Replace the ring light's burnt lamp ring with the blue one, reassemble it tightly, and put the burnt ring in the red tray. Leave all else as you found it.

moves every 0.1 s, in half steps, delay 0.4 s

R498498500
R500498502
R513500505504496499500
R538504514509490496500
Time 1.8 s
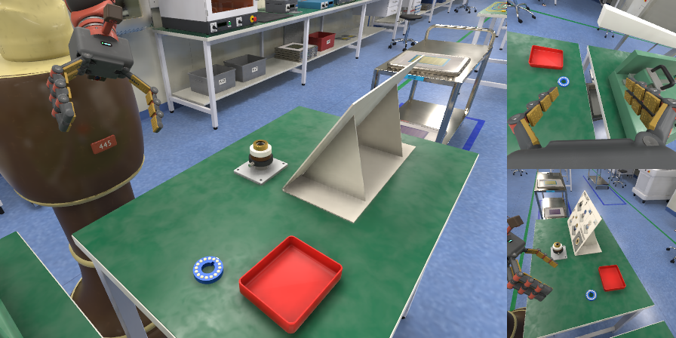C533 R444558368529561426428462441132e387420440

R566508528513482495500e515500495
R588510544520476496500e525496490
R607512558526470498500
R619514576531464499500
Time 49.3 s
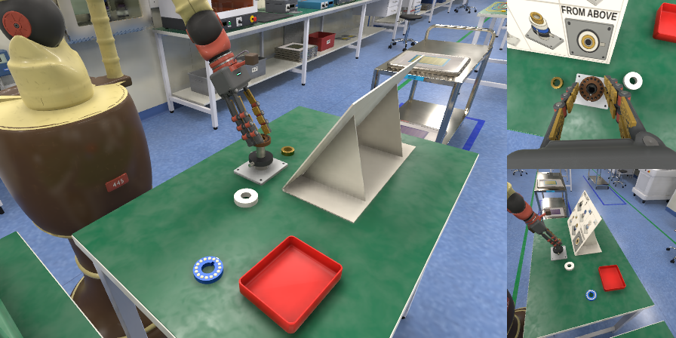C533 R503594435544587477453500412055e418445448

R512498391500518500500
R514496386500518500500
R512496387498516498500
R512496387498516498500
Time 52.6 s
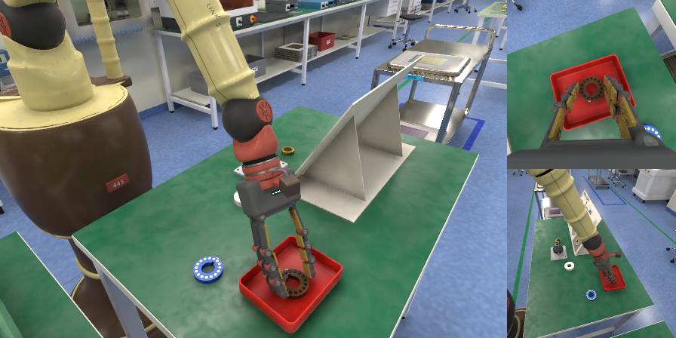C533 R515615340526587458414501450055e447468401

hold
hold
R498480500
R498452500500502500500
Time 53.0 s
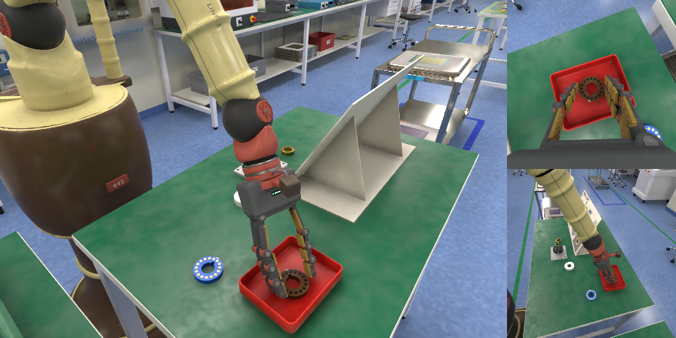C533 R515615340525587458414501450064e447468401

R490434500504510501500
R477440505511522504500
R463460510516528507500
R454476512516532509500
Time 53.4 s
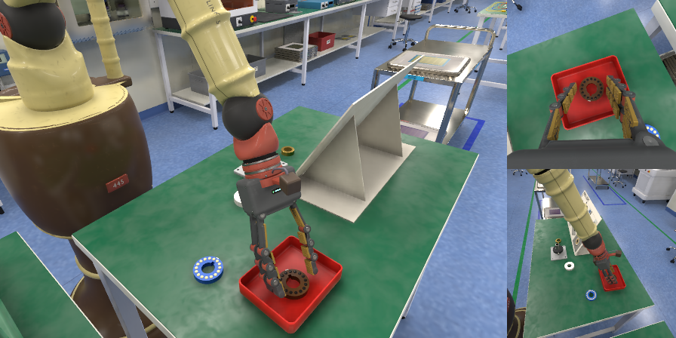C533 R515609340525587457413501451065e446465402

R444486517518532506507
R440492517518532506500
R440496517517532504500
R442502517517532504500
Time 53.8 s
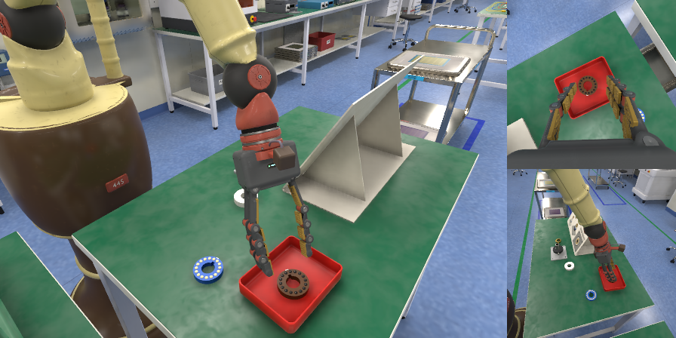C533 R509602342515591462406501467065e445454402

R442502517519532502500
R442504517519532502500
R442502517518532500500
R445502518518532498500
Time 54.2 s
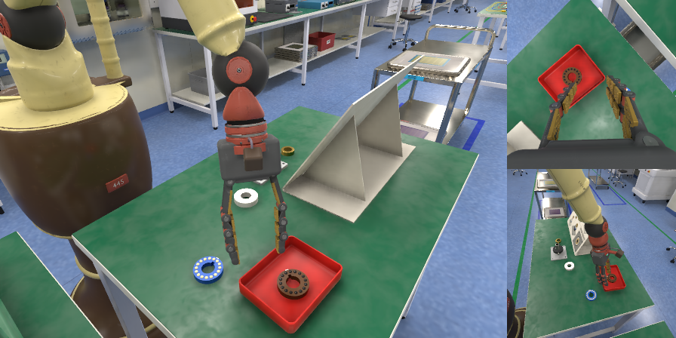C533 R496601346503596473400501493069e442451401

R446506516518532498500
R450514515518532498500
R460528513518532496500
R475538508517532494500
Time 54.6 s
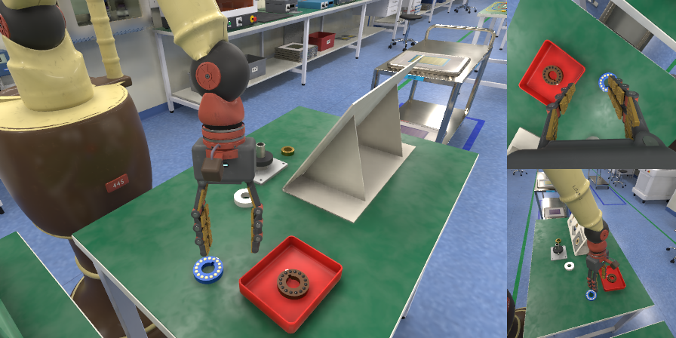C533 R484602349499599485401502516072e437449398

R486534503513524495500
R494514501508512498500
hold
hold
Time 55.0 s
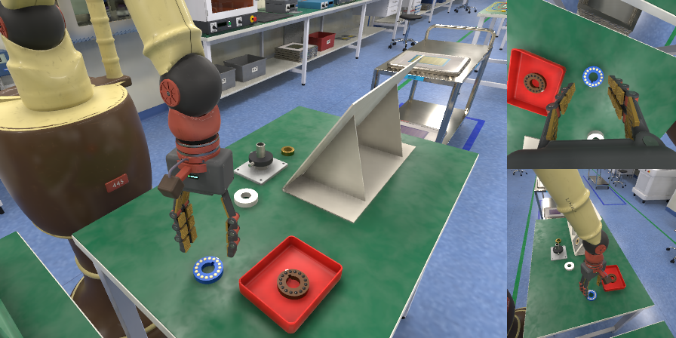C533 R478608351500600497407501537072e435451392

hold
hold
R496514491
R492528483
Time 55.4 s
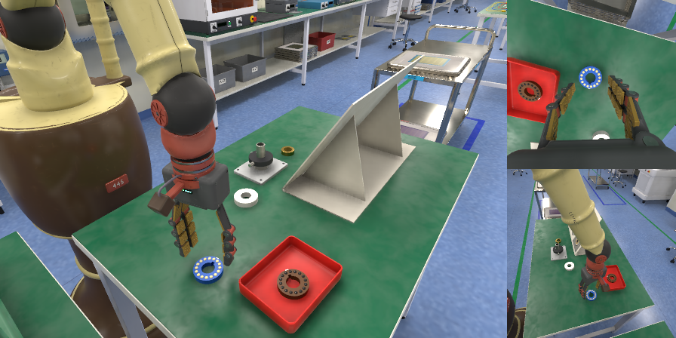C533 R477610351501600500409501542072e435453390

R493534485
R496528493
R498516500
hold
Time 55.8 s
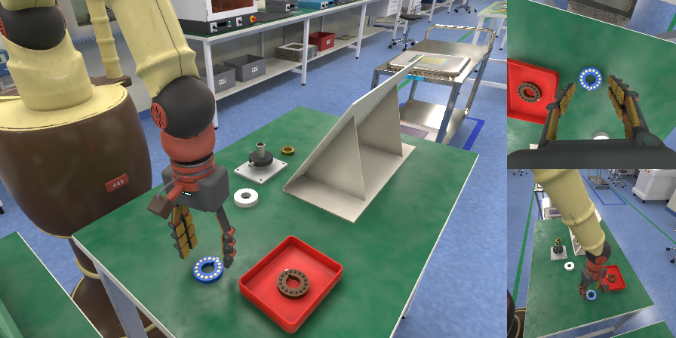C533 R477614350501600500409500541072e436455388

hold
R498496502500500498471
hold
hold
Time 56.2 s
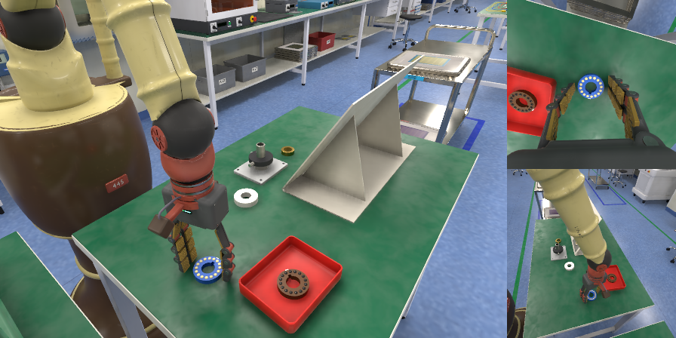C533 R477618349501600500409500541072e438459386

hold
hold
hold
hold
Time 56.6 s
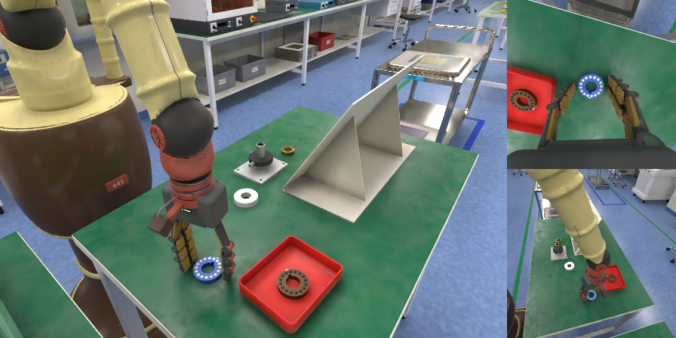C533 R477618349501600500409501541071e437458386

hold
hold
hold
hold
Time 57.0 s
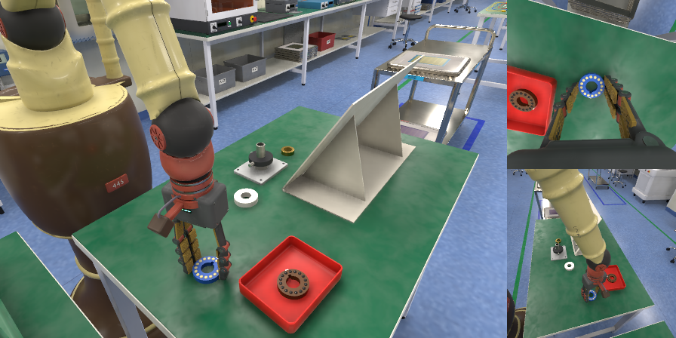C533 R477618349501600500409501541055e437458386

hold
R499466504500488500500
R500434510500476500500
R508418527498468500500
R513426548500466500500
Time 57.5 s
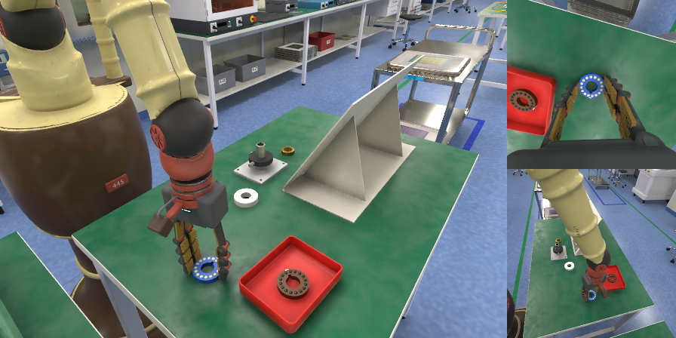C533 R477618349501600500409501541054e437458386

R521444567500464502500
R526462578502462502500
R527476586502462500500e518482545
R526482588502464500500e518484543
